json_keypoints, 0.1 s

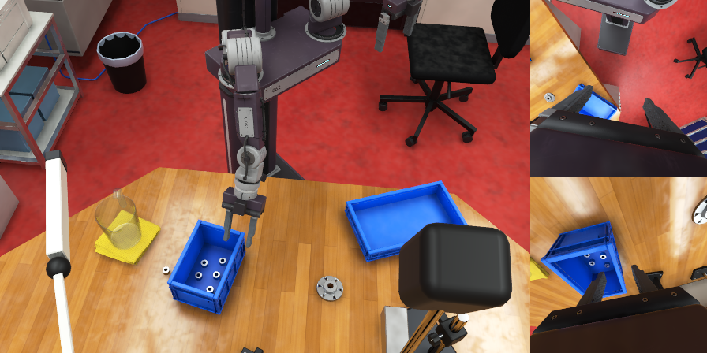R 474 -515 161, 27 -42 -87, 84 54 0, 56. L 385 130 495, 0 0 -100, 0 100 0, 110. Camera 1073 -893 1373, -48 38 -79, 62 78 0
{"right": {"points": [442.1, -464.1, 265.0, 442.7, -535.2, 161.2, 506.3, -494.1, 161.0]}, "left": {"points": [384.7, 129.9, 614.8, 384.5, 195.1, 494.9, 384.6, 65.1, 494.7]}}

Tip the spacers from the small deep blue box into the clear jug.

{"right": {"points": [441.8, -464.5, 265.1, 442.8, -535.6, 161.3, 506.3, -494.3, 161.3]}, "left": {"points": [384.8, 129.9, 614.8, 384.7, 195.0, 494.8, 384.8, 65.0, 494.7]}}
